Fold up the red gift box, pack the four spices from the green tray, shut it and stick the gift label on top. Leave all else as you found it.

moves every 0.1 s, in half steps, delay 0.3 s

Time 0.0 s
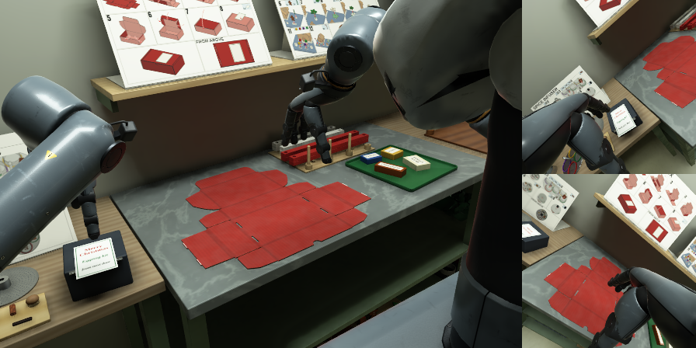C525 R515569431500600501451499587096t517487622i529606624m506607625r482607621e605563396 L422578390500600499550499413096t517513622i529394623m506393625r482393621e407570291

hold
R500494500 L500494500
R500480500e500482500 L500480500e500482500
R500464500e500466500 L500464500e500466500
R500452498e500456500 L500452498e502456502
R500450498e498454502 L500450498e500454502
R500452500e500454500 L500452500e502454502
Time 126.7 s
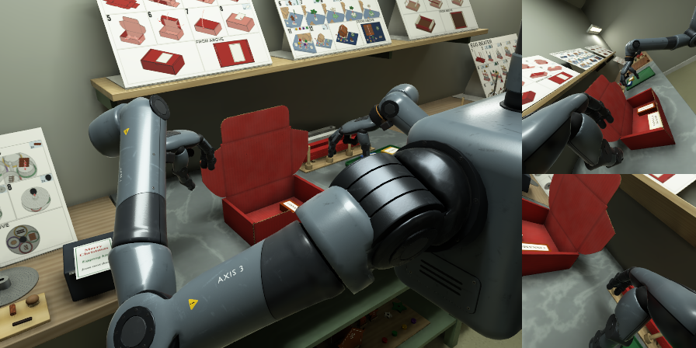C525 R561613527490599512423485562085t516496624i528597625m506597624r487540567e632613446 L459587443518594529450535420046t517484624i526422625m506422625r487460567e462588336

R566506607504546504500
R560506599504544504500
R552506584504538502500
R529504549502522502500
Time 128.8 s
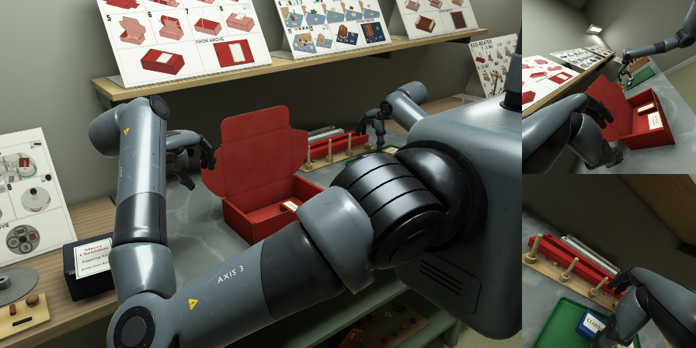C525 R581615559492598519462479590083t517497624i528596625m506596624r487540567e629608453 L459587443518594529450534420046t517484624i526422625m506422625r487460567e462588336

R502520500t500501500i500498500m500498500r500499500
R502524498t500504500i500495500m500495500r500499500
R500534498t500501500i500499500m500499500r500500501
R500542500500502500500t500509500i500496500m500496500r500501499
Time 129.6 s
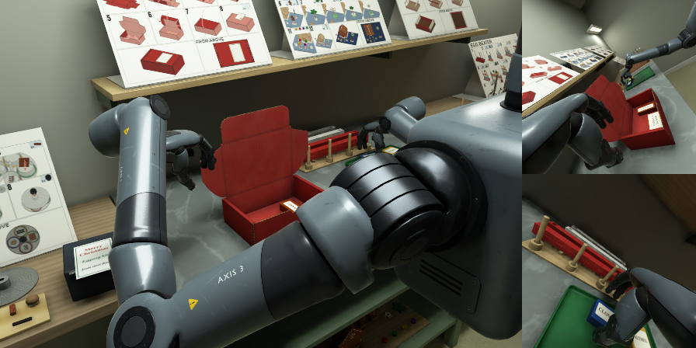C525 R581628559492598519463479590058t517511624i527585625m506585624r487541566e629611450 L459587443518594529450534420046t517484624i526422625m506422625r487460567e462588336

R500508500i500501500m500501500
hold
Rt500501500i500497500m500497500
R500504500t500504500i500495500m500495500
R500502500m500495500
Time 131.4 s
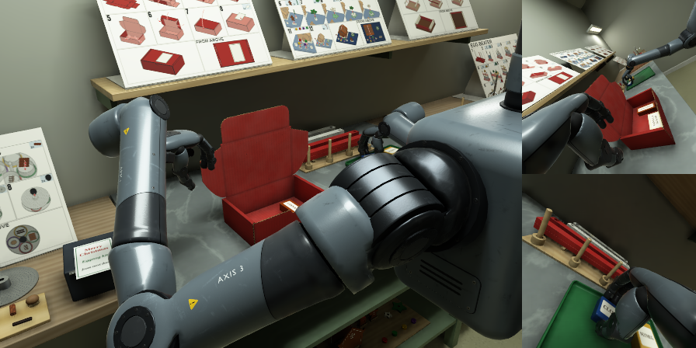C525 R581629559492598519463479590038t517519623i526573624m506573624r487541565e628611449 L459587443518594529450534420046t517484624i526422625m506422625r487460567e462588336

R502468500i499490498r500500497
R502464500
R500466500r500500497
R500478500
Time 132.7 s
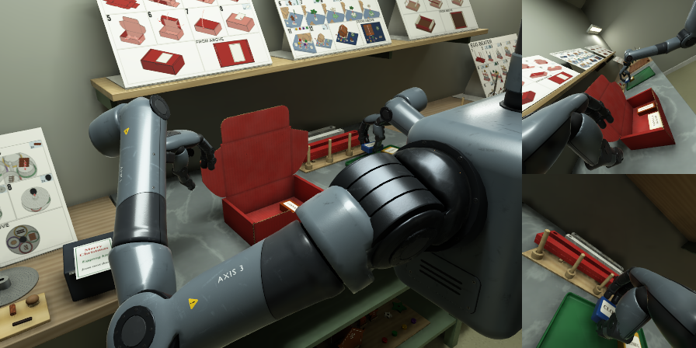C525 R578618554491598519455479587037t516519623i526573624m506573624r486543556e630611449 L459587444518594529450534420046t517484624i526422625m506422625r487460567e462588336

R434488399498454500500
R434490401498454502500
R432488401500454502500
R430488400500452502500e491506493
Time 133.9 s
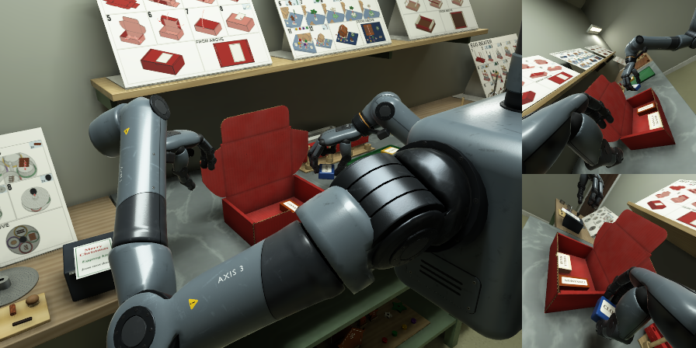C525 R531611493478598503403478507037t517519623i526573624m506573624r486543556e624613447 L459587443518594529450534420046t517484624i526422625m506422625r487460567e462588336

R393494445500450500500
R395502461498450500500
R404516476498452500500
R441544490500468500500
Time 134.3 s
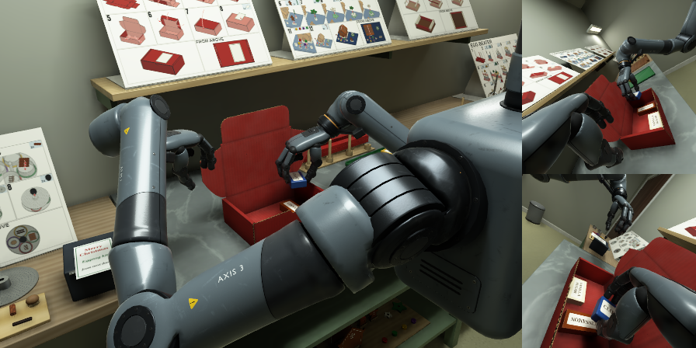C525 R509609479480598495406479472037t517519623i526573624m506573624r486543556e606606454 L459587443518594529450534420046t517484624i526422625m506422625r487460567e462588336

R480570498
R500574500
R504564500
R502550500500500502500
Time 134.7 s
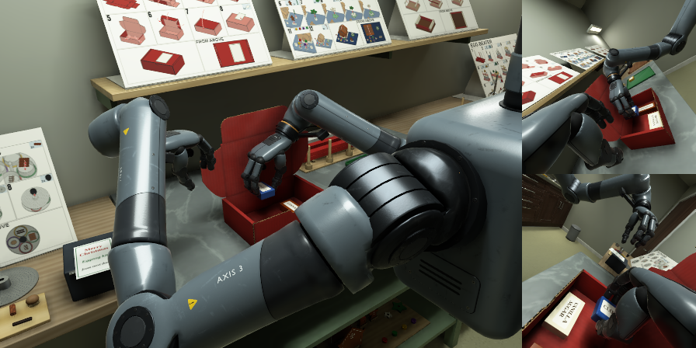C525 R492615475484598489418480446037t517519623i526573624m506573624r486543556e593599456 L458588443518594529450534420046t517484624i526422625m506422625r487460567e462588336

R500540500
R500522500
R500506500
hold
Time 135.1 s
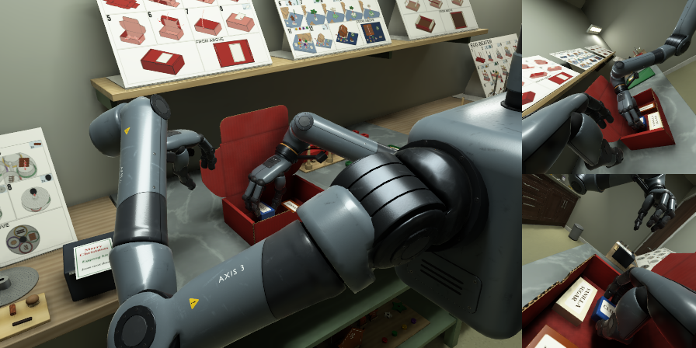C525 R492629475482598488418479447037t517519623i526573624m506573624r486543556e595603454 L459587443518594529450534420046t517484624i526422625m506422625r487460567e462588336

hold
Rt501515498i499492499m500493499
Rt500505500i500497500m500498500
Rt500499500i500501500m500501500
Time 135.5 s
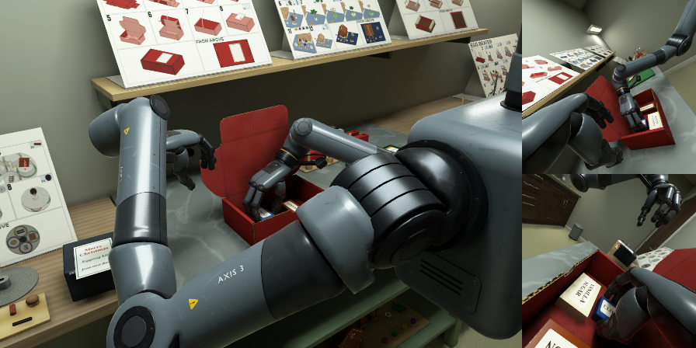C525 R492630475482598489418479447037t517519623i526573624m506573624r486543556e595603454 L459587443518594529450534420046t517484624i526422625m506422625r487460567e462588336

Rt500499500i500501500
Rt500498500i500502500m500502500
Rt500498500i500502500m500502500
Rt500494500i501506500m500506500r500499502
Rt500490500i501508500m500508500r500498505
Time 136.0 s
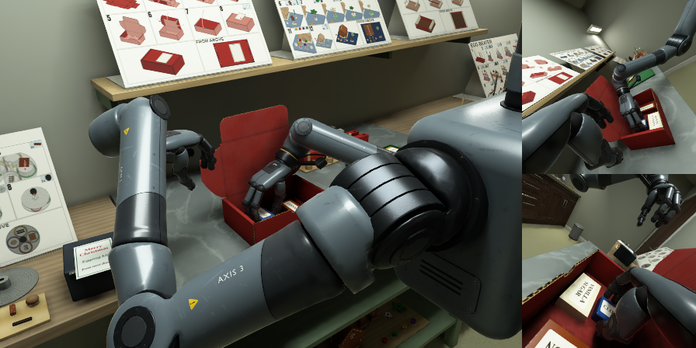C525 R492630475482598489418479447042t517517623i526575625m506575625r486543556e595603454 L459587443518594529450534420046t517484624i526422625m506422625r487460567e462588336

Rt500488500m500507500r500497506
Rt500489500r500498507
R502502502t500490500r500499505
Ri500501500r500500504
hold
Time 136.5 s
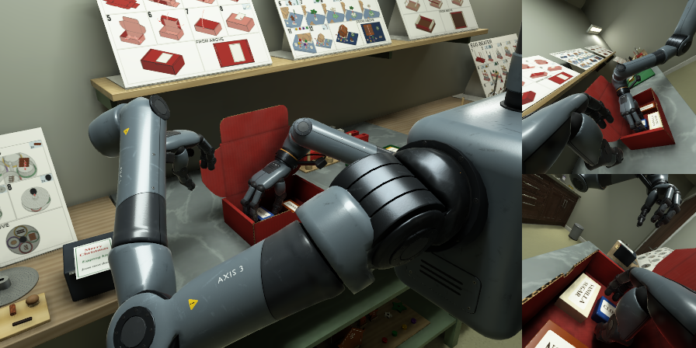C525 R492630475482598489418479447055t517512623i527583625m506583625r487541561e595603454 L459587443518594529450535420046t517484624i526422625m506422625r487460567e462588336

R502502502
R502496502
R500482502t500496500
R500466500t500501500
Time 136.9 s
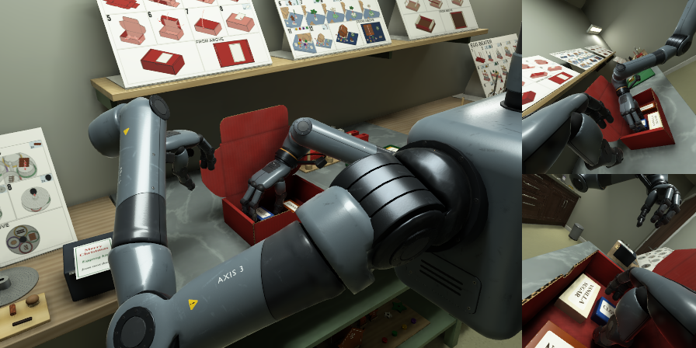C525 R492629475483598489418479447060t517507623i527584625m506584625r487540566e595603454 L459587443518594529450535420046t517484624i526422625m506422625r487460567e462588336

R500446500t500505500
R504432500500502500500
R526426499502510498500t500504500
R554434501502520496500
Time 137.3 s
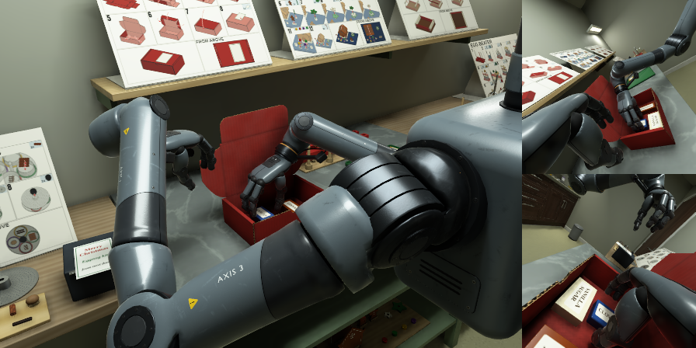C525 R492621475482598489418479447061t517506623i527584625m506584625r487540566e594601455 L459587443518594529450534420046t517484624i526422625m506422625r487460567e462588336

R585454517502530496500e567530497
R603476533505536494500
R610494547503536494500
R605500557503534494500
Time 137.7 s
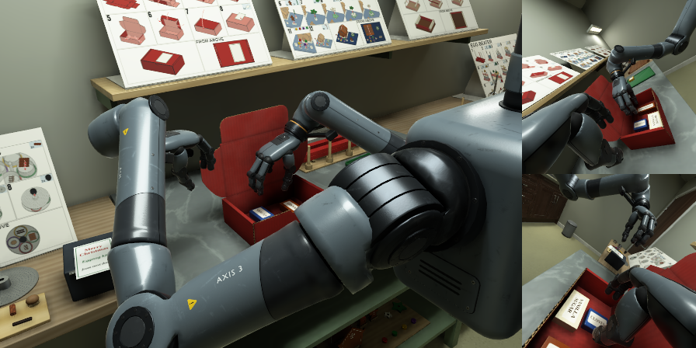C525 R503609476483598493411482458059t517509623i527584625m506584625r487540566e603603456 L459588443518594529450535420046t517484624i526422625m506422625r487460567e462588336

R602506565503534492500
R600506568503534492500
R595506572503534494500e556506486
R593508578503534494500e548504487
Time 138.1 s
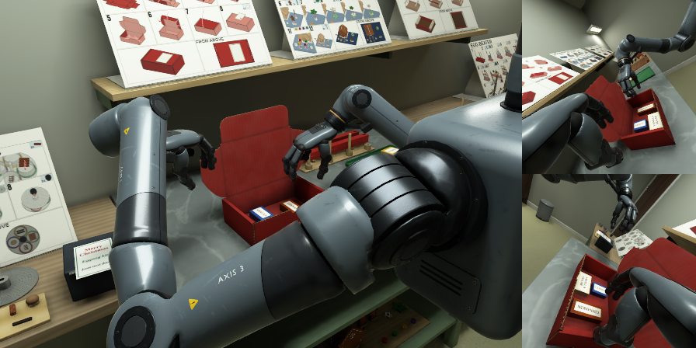C525 R526608488486599500402486484059t517509623i527584625m506584625r487540566e621608454 L459587443518594529450535420046t517484624i526422625m506422625r487460567e462588336

R588508581503534494500
R582508587503534492500
R580508588503534492500
R579508590503534492500
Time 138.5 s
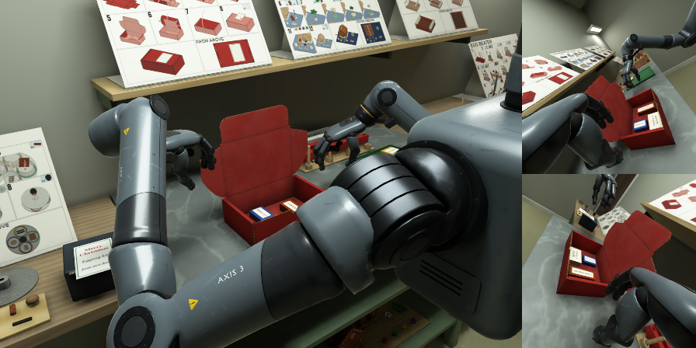C525 R547610504490599505401490509059t517509623i527584625m506584625r487540566e633609451 L459587443518594529450535420046t517484624i526422625m506422625r487460567e462588336

R577508590503534492500
R577508590505534492500
R575508590505534494500
R575506592505534494500
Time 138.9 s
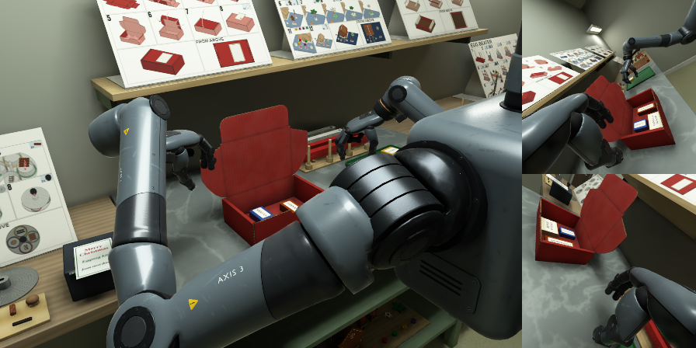C525 R565611524498600508406495534059t517509623i527584625m506584625r487540566e638605453 L459587443518594529450535420046t517484624i526422625m506422625r487460567e462588336

R573506592505534492500
R575506592505534492500
R575508592505534492500
R573506592505534492500
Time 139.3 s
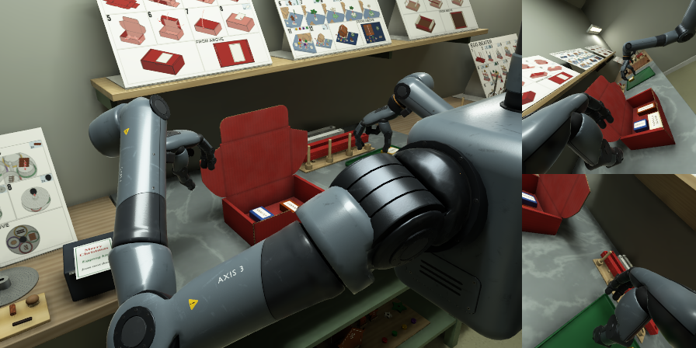C525 R582613544504599510418498557059t517509623i527584625m506584625r487540566e640601456 L459587443518594529450535420046t517484624i526422625m506422625r487460567e462588336

R568506585505530494500
R559506572505526494500
R534502542504516496500
R509500513
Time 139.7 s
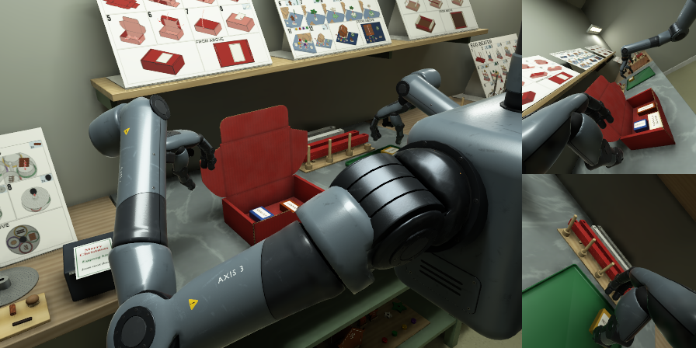C525 R598614563511599510434500575059t517509623i527584625m506584625r487540566e639594462 L459587443518594529450534420046t517484624i526422625m506422625r487460567e462588336

hold
R498500500500500498500
R498500500
hold
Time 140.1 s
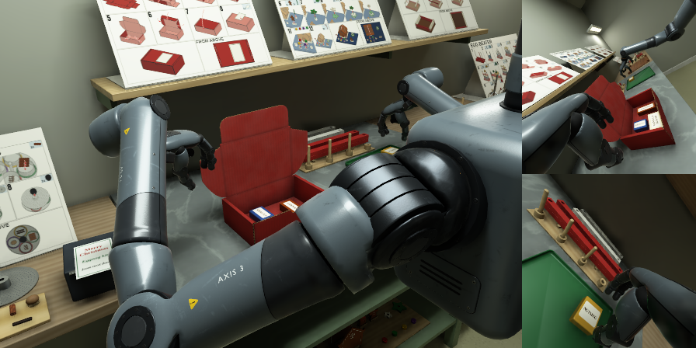C525 R603614568513599510439500580059t517509623i527584625m506584625r487540566e638592464 L459587443518594529450534420046t517484624i526422625m506422625r487460567e462588336

R500504500t500498500i500503500m500503500
R500524498t500495500i501505500m500506500
R498546496m500505500
R498556496
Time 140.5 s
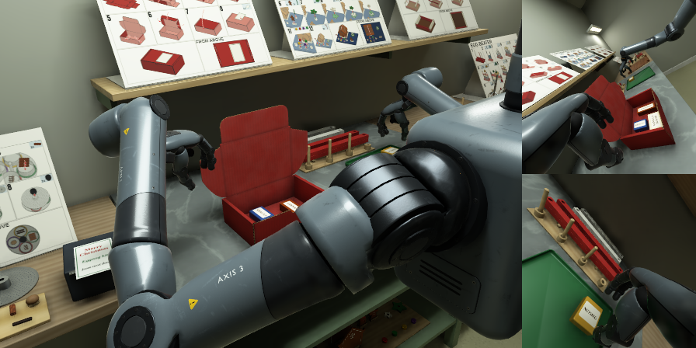C525 R603615568514598510439500580061t517508623i527585625m506585625r487540566e637592464 L459587443518594529450534420046t517484624i526422625m506422625r487460567e462588336

R500552498
R500542498
R500534496
R500518498
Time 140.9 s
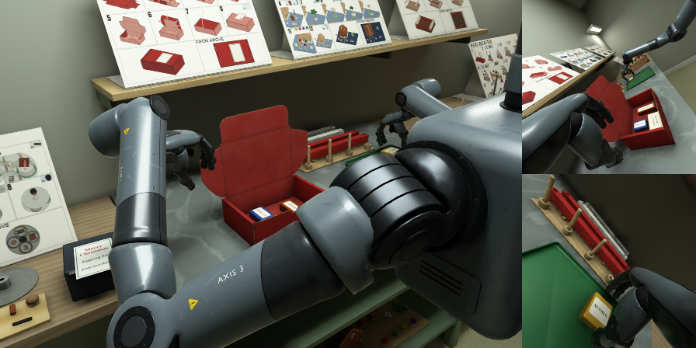C525 R603625568514598510439500580068t517504623i527589625m506589625r487540566e637596462 L459587443518594529450534420046t517484624i526422625m506422625r487460567e462588336

R500506500
R500500500
hold
hold
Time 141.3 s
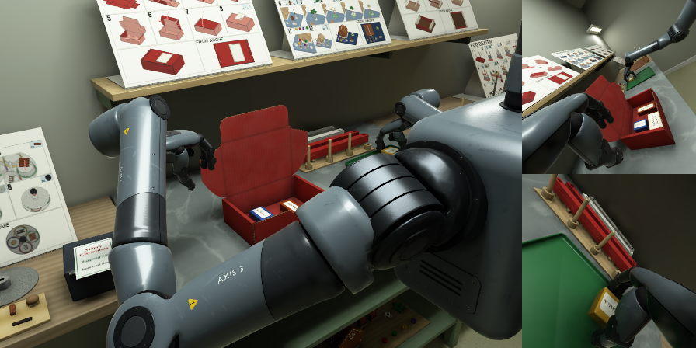C525 R603630568514598510439500580068t517504623i527589625m506589625r487540566e637597461 L459587443518594529450534420046t517484624i526422625m506422625r487460567e462588336

R500498500500498500500
Rt500506500i500496500m500495500
hold
Rt500506500i500496500m500495500
Rt500505500i500496500m500495500
Rt500504500i500496500m500495500
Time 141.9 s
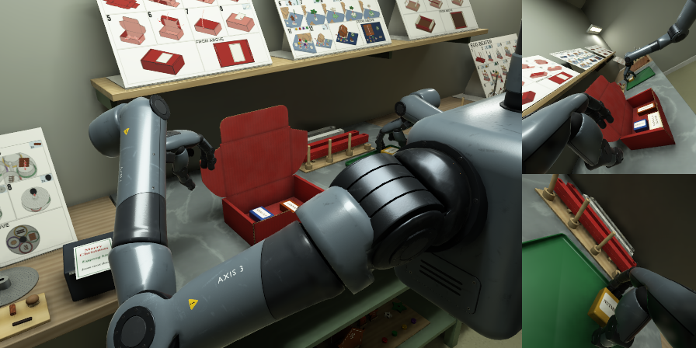C525 R603630568514598510439500579062t517508623i527586625m506586625r487540566e637597461 L459587443518594529450534420046t517484624i526422625m506422625r487460567e462588336

Rt500504500i500495500m500495500
Rt500499500i500495500m500498500
Ri500500499
Rt500508500i500498500m500497499
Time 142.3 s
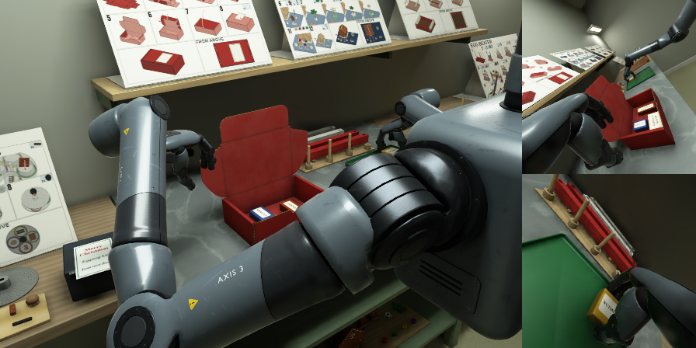C525 R603630568514598510439500579053t517512623i527582625m506581625r487540566e637597461 L459587443518594529450534420046t517484624i526422625m506422625r487460567e462588336

Rt501517498i500495499m500493498r500500497
Rt501522497i499491499m500491498
Rt501519497i499490499m500490498r500500497
R500496500t501520497i499488499m500488498r500500497
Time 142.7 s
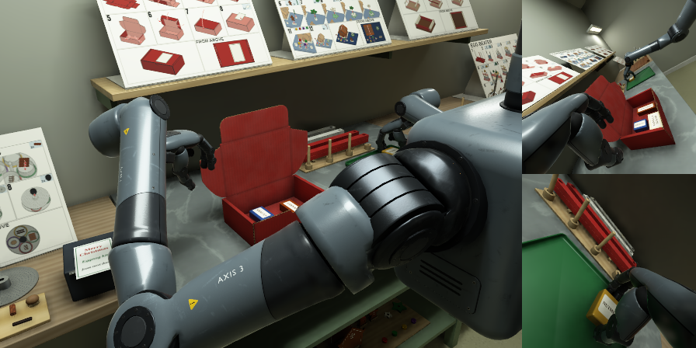C525 R603630568514598510439500579051t517514624i527581624m506580624r487540565e637597461 L459587443518594529450534420046t517484624i526422625m506422625r487460567e462588336

R500490500r500500497
R500478500t502520497i499489499m500489498
R500468500r500500497
R500460500
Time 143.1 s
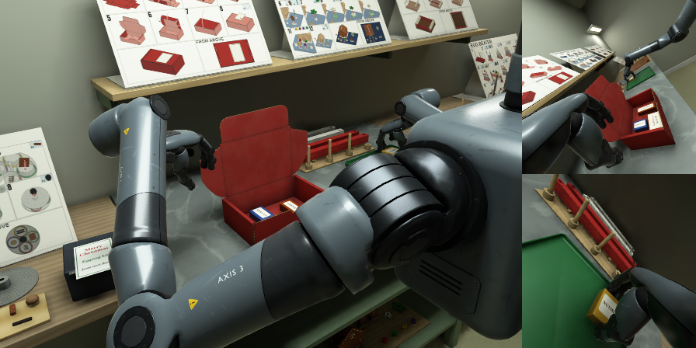C525 R603629568514598510439500579050t516514624i527580625m506580625r487540562e637597461 L459587443518594529450534420046t517484624i526422625m506422625r487460567e462588336

R500458500
R500468500r500501498
R500484498
hold
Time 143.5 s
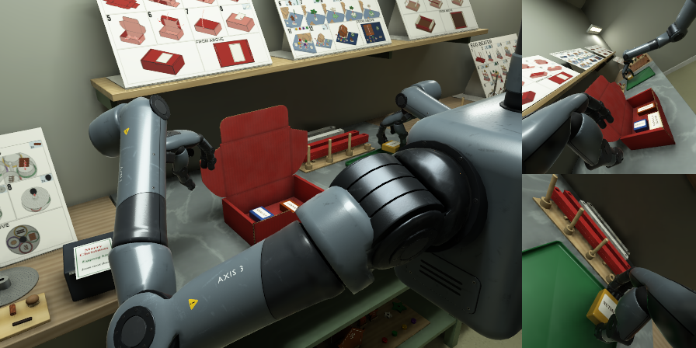C525 R603621568514598511439500579050t516514624i527580625m506580625r487540559e638595462 L459587443518594529450534420046t517484624i526422625m506422625r487460567e462588336

R502500500r500501499
hold
R485498484500494500500
R458492454500484500500
